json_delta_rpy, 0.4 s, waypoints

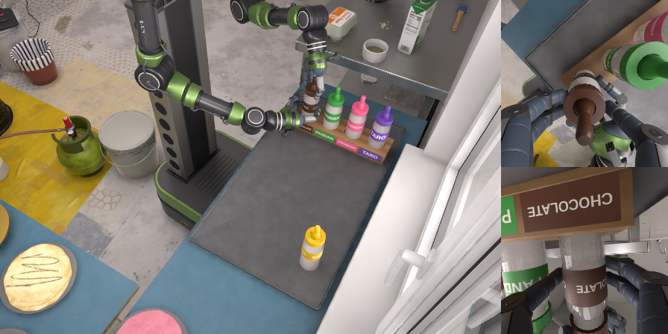R 431 87 98, 10 97 -21, -100 10 0, 48, tips 0 -33 145, 12 32 146, -12 32 146. L 431 92 172, 0 0 -100, 80 -60 0, 47, tips 0 33 146, 12 -31 147, -12 -31 146. Base. Camera 892 -894 1137, -36 49 -79, 81 59 -1

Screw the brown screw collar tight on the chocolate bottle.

{"right": {"position": {"x": 0.0, "y": -0.3, "z": -0.1}, "grip": 0.27, "thumb": {"thumb_x": 0.0, "thumb_y": 22.4, "thumb_z": -6.0}, "index": {"index_x": 0.0, "index_y": -18.9, "index_z": -4.5}, "middle": {"middle_x": 0.0, "middle_y": -17.8, "middle_z": -3.8}}, "left": {"position": {"x": 0.8, "y": 0.2, "z": -0.5}, "rotation": {"roll": -0.1, "pitch": 0.0, "yaw": -55.7}, "grip": 0.23, "thumb": {"thumb_x": 0.0, "thumb_y": -18.5, "thumb_z": -5.1}, "index": {"index_x": 0.0, "index_y": 15.8, "index_z": -3.3}, "middle": {"middle_x": 0.0, "middle_y": 13.6, "middle_z": -3.4}}, "base": {"forward": 0.0, "left": 0.2, "turn_left": 0.0}}
